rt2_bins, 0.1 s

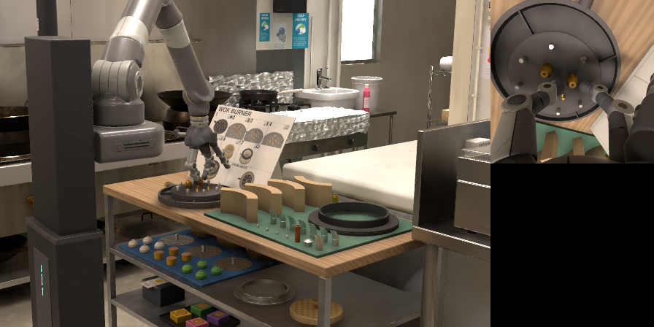R 498 303 76, 4 1 -100, 90 43 4, 23, tips 0 -25 176, 30 122 160, 0 22 178, -30 122 160. Camera -743 -1751 632, 56 80 -21, 82 -57 1

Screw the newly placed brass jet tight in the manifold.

0 128 128 128 128 127 171 214 128 128 128 128 129 128 128 128 128 128 128 128
